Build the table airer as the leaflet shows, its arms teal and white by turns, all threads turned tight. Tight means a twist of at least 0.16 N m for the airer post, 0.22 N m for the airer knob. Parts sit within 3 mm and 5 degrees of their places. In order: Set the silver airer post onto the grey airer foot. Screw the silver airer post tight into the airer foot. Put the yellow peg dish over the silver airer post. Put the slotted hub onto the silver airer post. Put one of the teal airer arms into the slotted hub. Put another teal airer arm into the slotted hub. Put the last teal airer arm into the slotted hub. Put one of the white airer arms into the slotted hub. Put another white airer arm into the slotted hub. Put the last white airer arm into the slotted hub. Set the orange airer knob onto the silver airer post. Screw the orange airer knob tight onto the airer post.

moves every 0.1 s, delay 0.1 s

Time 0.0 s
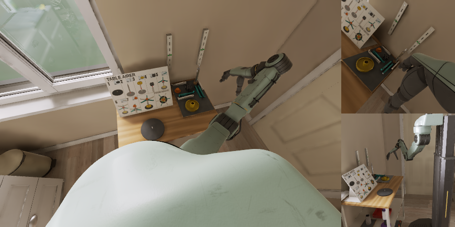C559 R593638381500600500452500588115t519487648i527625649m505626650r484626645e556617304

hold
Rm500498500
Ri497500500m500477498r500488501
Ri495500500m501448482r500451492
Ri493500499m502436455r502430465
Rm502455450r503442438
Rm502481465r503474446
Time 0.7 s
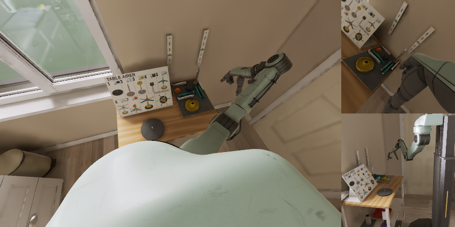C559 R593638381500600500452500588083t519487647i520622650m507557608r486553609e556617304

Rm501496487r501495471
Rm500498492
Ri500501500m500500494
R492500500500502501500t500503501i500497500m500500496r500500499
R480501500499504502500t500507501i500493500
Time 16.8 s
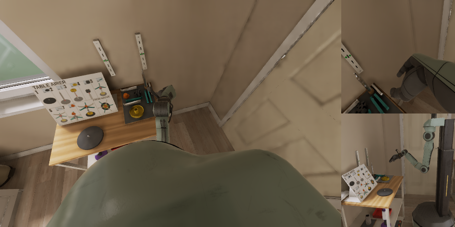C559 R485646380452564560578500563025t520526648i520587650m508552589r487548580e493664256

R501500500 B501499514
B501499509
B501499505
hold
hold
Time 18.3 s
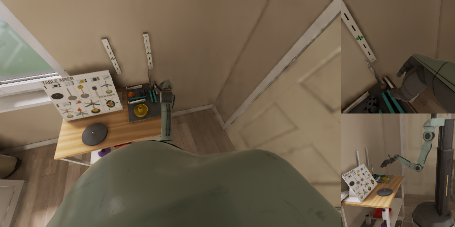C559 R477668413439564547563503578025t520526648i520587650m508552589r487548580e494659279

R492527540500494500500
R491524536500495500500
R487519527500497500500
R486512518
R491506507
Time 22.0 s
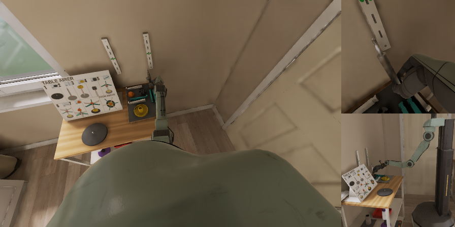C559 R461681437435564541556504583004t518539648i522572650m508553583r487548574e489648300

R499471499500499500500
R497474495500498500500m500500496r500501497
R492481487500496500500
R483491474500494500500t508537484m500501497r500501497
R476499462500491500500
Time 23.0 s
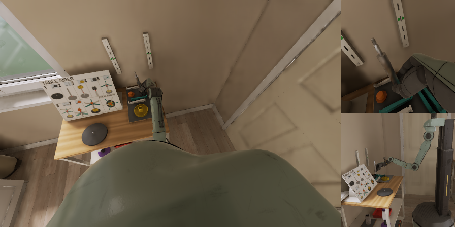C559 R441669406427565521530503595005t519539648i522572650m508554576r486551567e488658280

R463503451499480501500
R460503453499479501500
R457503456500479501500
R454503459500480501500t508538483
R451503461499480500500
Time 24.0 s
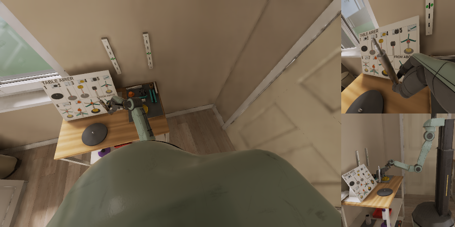C559 R390673359430565468461503592005t519539648i522572650m508554576r486551567e479659275

R455502473500491500500
R468505479499494501500t509538483
R480505486499497501500
R491503494
hold
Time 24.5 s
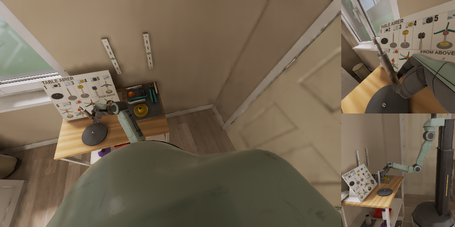C559 R372675347435564459450504586005t520539648i522572650m508554576r486551567e473658275

hold
R499500488501500500500
R497500476
R496501470
R496501470
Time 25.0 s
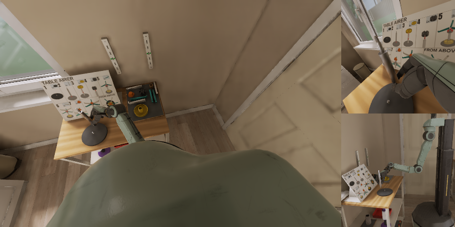C559 R371676340435565460450503587005t521539648i522572650m508554576r486551567e475660269

R497503474
R497504481500500500500
R498502491
R500501497500499500500
hold
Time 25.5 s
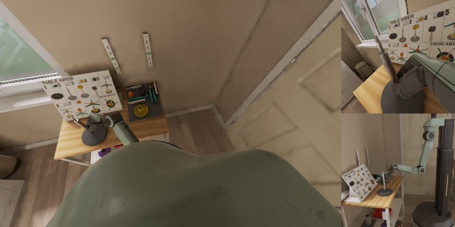C559 R369677330435565461450503587005t521538648i522572650m508554576r486551567e478662263

hold
R500500500501500500500
R500501500503500500500
R500502499
R500503500
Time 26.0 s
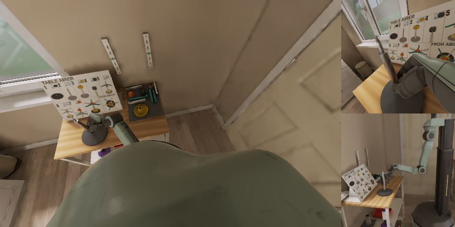C559 R369678330435566462450501586005t521538648i522572650m508554576r486551567e478662263

R500504500
R500503500
hold
hold
hold
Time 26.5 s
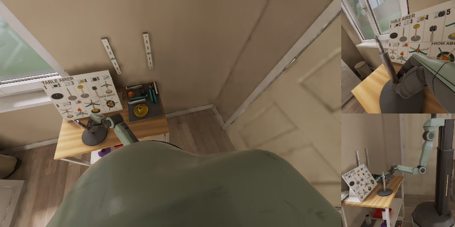C559 R369679330435566462450500586005t521538648i522572650m508554576r486551567e478662263

R500502500
R500505500500501501500
R501504500500503501500
R501500499500505500500
R501501498500512499500
R501501497500519500500
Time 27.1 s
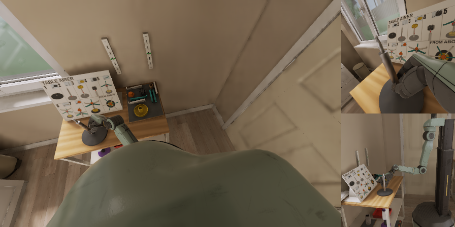C559 R369681330433566466456500590005t522538648i522572650m508554576r486551567e480663259

R501500496500519500500
R501500497500514500500
R500500498500507500500
hold
R500500500
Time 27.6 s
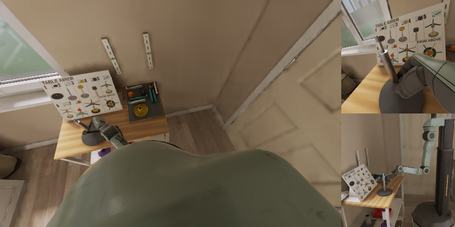C559 R369680329426566484479500598005t521538648i522572650m508554576r486551567e484664253

Rt505538483
Rt503529489i504471487
Rt501510497i501490497
Rt500499500i499500500
Ri499500500
Ri500500499
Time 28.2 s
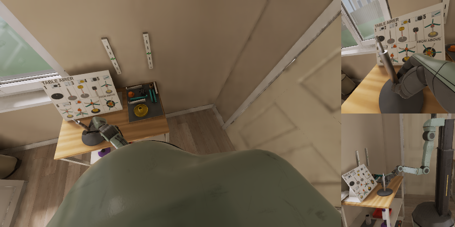C559 R369680329426566484479500598008t521536648i522574650m508554576r486551567e483664253

Rt501500500i500500499
Rt501498500i500502500
Rt500496500i499505500m500499504r500499503
Rt498496500i498505500m500499508r501497507
Rt498498500m500498509r501497508
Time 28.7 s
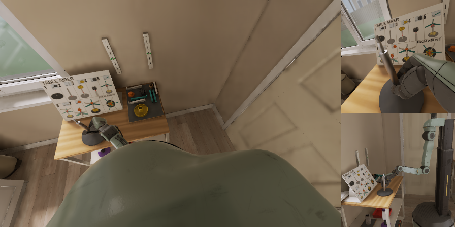C559 R369681329426566484479500598014t521533648i521579650m508552580r486550571e483664253

Ri499501500m500500506r500499507
R498500499m500501505r500500505
R496500498t500501500m500500503
R491500496m500500503r500500502
R488500494
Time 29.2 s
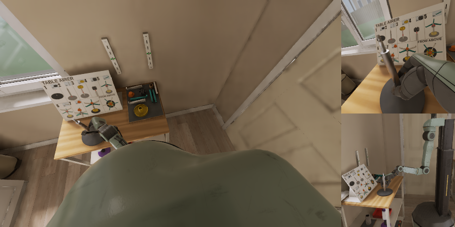C559 R367681328426566484479500598014t520533648i520580650m508552588r487548579e483664254

R491499489
R498499486
R507500493
R513500502
R517500505
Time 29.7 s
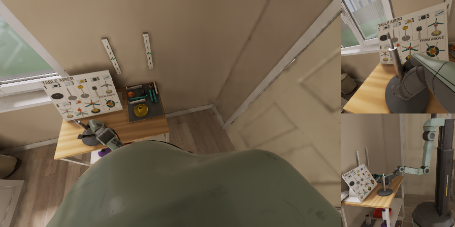C559 R367680325426566484478500598016t520533648i520584651m508552589r486548579e484664252

R519501504500501500500i500494499
R520501501i500491498
R518500502i500489498
R507500516i501490498
R496500530i500498500
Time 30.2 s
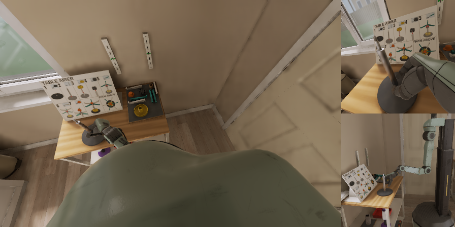C559 R375680329426565484479500598012t520533648i521576649m508552589r486548579e487664251

R488500520i500502501
R486500502i499504501
R485500492
R482500492
R478502497
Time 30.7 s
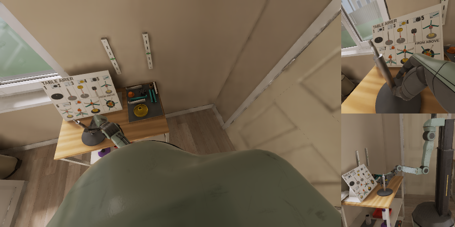C559 R368680332426566484479500598018t515529648i520579650m508552589r486548579e481664256

R479503498t507504501
R491501485t505507500
R505499472t503506500
R513499480t499502500
R514500496t498499500
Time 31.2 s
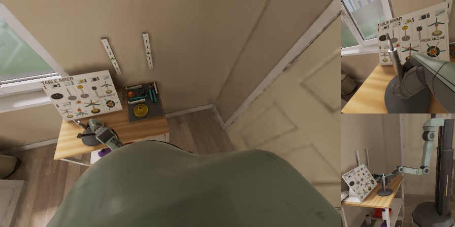C559 R366680325426566485479500598014t522534649i520583651m508552589r486548579e483664252

R515501505
R519501505i501493499
R522500501i500491499
R519500501i500489498
R507500516i501491498
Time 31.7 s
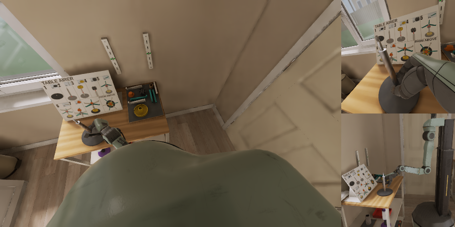C559 R375680326426566484479500598013t520533649i520578650m508552589r486548579e488665249

R495500530i500499500
R488501520i499503501
R486501502
R485499493i500502500
R482500492t502500500
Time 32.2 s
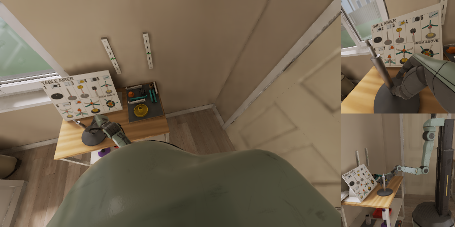C559 R370680333426566484479500598014t515532649i520579650m508552589r486548579e482664255

R478502496t506501500
R480502498
R492500486t505507499
R505499472t503506499
R512499480t500501500
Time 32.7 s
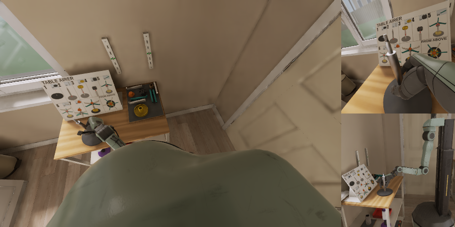C559 R365680326426566484479500598013t522534648i521579650m508553589r486548579e482664253

R514500497t498499500
R516501505
R519501505i500494499
R521500501i499491498
R519500501i500490498
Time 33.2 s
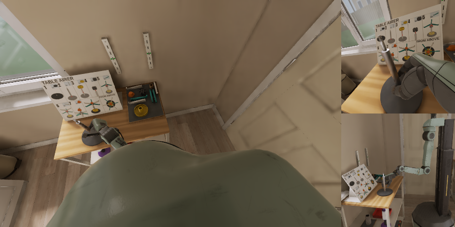C559 R373680326426566484479500598016t520533648i520584651m508552589r486548579e487664250

R507500516i500491498
R495501530i500499500
R488501520i500502500
R486500502i499503501
R485499492
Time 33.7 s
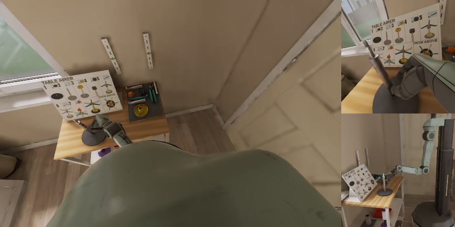C559 R371681333426566484479500598013t517533648i521578650m508552589r486548579e483664254

R482500492
R478502497
R480502500500500500500t506505501
R491500496500498500500t504507500
R504499490500497500500t503506500
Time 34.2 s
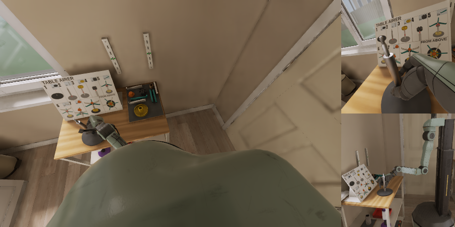C559 R364681331427566483477500597015t520532649i520579650m508552589r486548579e480663257

R514499492500500500500t501503499
R517499497500503500500t499500500
R510501500t498499500
R503501500
hold
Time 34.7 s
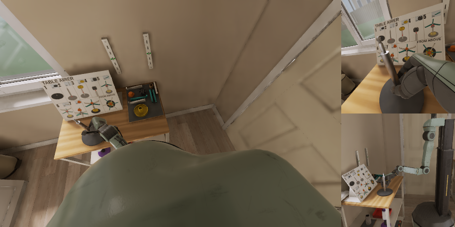C559 R369681329427566484479500598013t520534649i520579650m508552589r486548579e483664253

hold
R492500497
R486500493t500499500
R489500488
R497500486
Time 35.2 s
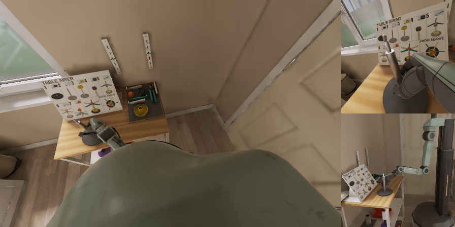C559 R365681326427566484479501598014t520533649i520579650m508552589r486548579e482664253

R507499493
R513499502
R517500505i501496499
R520500504i501493499
R521500501i501490498
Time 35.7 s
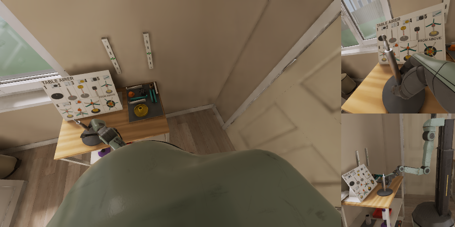C559 R371680326427566484479500598018t520533649i520588651m508552589r486548579e486664251

R518500502i501488498
R507501516i501489498
R495500530i500498500
R488500520i499503501
R486500501
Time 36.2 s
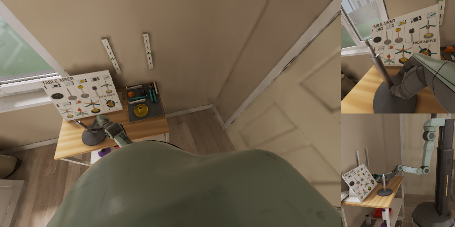C559 R373681334427566483479501598013t520533649i521577650m508552589r486548579e484664254

R485500492
R483500493
R479502497
R480502498t505505499
R492500485t504507499
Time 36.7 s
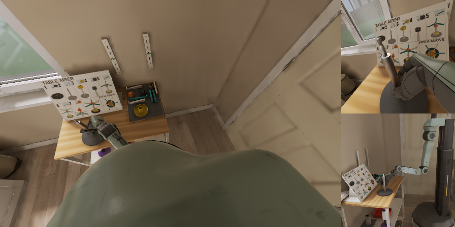C559 R364681331427566483479501598016t519530649i520579650m508552589r486548579e480663257

R505498472t502505499
R513499480t500501500
R514500497t499499500
R516501505500500500500t498499500i500496499
R520501505i500493498
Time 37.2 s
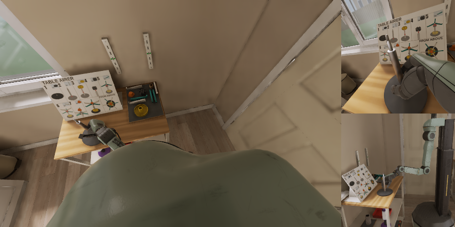C559 R369680325426566484479500598017t520533649i520586652m508552589r486548579e486664251

R521501501i500491498
R518500501i501489497
R507500515i501491498
R495501530i500499500
R488501520i499503501
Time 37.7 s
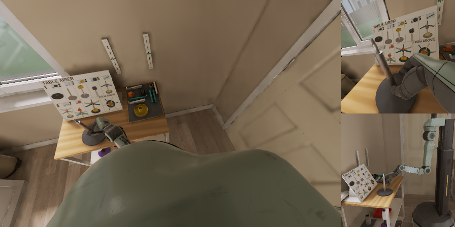C559 R374680333426566484479500598012t519533648i521576649m508552589r486548579e485664253

R486500502
R485499492
R483500492t503499501
R479502497
R480502498t507504500
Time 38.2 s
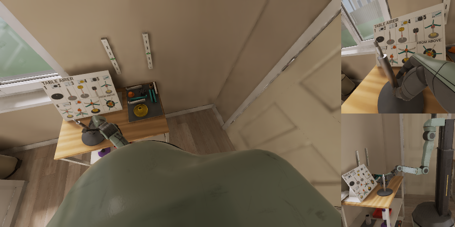C559 R366680332427566484479501598019t517527649i520579650m508552589r486548579e480663256

R492500485t505507499
R505499472t503505499
R512499481t499501500
R514500497t498499500
R516501505
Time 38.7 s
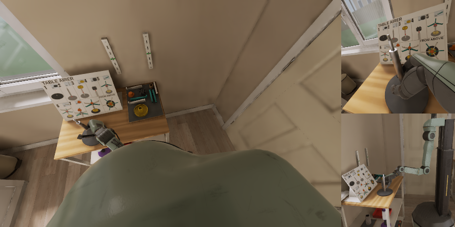C559 R367680325426566484479500598016t521534649i520585651m508552589r486548579e484664252

R520501505i501493499
R522500501t499500500i500491499
R519500501i501489498
R506500516i501491498
R495501530i500499500
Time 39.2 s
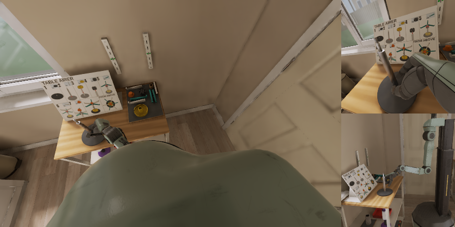C559 R375680329426566484479500598012t519533649i521576649m508552589r486548579e487664251

R488501520i499503501
R486500501
R485499492i500502500
R483500493
R479502496t507497502
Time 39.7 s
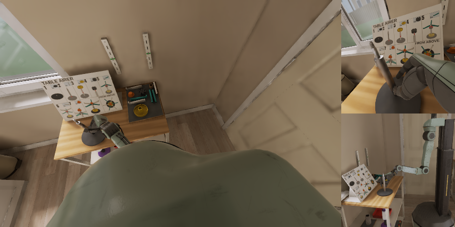C559 R368680333427566484479500598011t510535647i521579650m508552589r486548579e481664256

R476504497t512497502
R482505491500499501500t515497502
R491506485500498501500t519499502
R501504489t518501502
R514500497500503500500t502502500
